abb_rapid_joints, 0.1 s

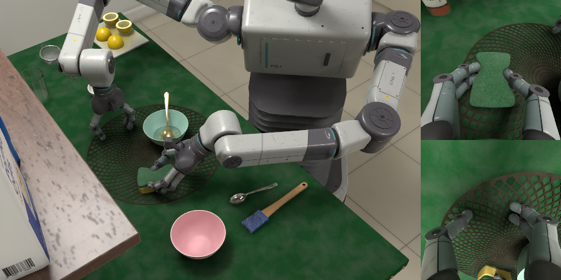R joints 67 117 -47 114 -72 79 48, 452 -517 18, 0 0 -100, -71 71 0, 65, tips 0 -42 146, 12 41 147, -12 41 147. L joints 105 -7 -78 65 -100 47 -97, 622 -353 29, 19 -75 -64, -97 -25 0, 40, tips 0 30 146, 12 -26 147, -12 -28 147. Torso joints 41. Camera 1399 -52 1006, -68 -13 -72, -15 99 -4
T_ROB_R: MoveAbsJ [66.8,117.3,-46.8,113.9,-72.3,79.3,48.2], vmax, fine, tool0;
T_ROB_R: g_MoveTo 65.5;
T_ROB_R: Set_thumb [0.0,-41.8,145.6];
T_ROB_R: Set_index [11.5,40.8,146.7];
T_ROB_R: Set_middle [-11.5,40.8,146.6];
T_ROB_L: MoveAbsJ [105.1,-7.5,-78.5,65.2,-100.5,46.6,-97.0], vmax, fine, tool0;
T_ROB_L: g_MoveTo 39.9;
T_ROB_L: Set_thumb [0.0,29.9,146.1];
T_ROB_L: Set_index [11.5,-26.3,146.9];
T_ROB_L: Set_middle [-11.5,-27.9,147.0];
Set_torso [41.1];

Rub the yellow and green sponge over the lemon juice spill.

T_ROB_R: MoveAbsJ [66.9,117.6,-47.2,114.3,-72.6,78.7,48.4], vmax, fine, tool0;
T_ROB_R: g_MoveTo 66.2;
T_ROB_R: Set_thumb [0.0,-41.5,145.6];
T_ROB_R: Set_index [11.5,40.8,147.0];
T_ROB_R: Set_middle [-11.5,41.1,147.4];
T_ROB_L: MoveAbsJ [106.0,-10.7,-77.9,61.1,-99.7,47.2,-98.3], vmax, fine, tool0;
T_ROB_L: g_MoveTo 25.1;
T_ROB_L: Set_thumb [0.0,23.5,145.3];
T_ROB_L: Set_index [11.5,-23.0,147.1];
T_ROB_L: Set_middle [-11.5,-22.5,146.9];
